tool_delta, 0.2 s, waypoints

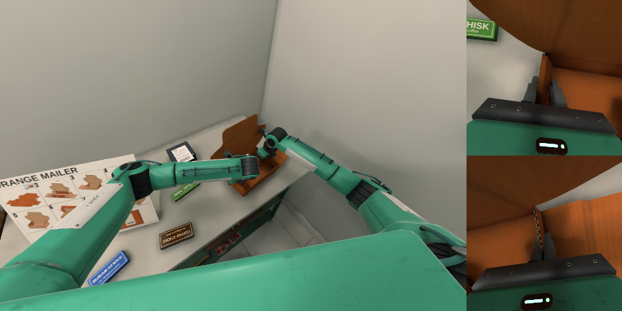R 155 656 548, -15 96 22, 81 -1 59, 2. L -13 632 417, -34 86 38, 77 3 63, 25. Base. Head -9 49. Camera 673, 0 75 66, 100 0 0

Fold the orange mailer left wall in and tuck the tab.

R496499510501498499498 L499494504502500500492 B500500501 E499500
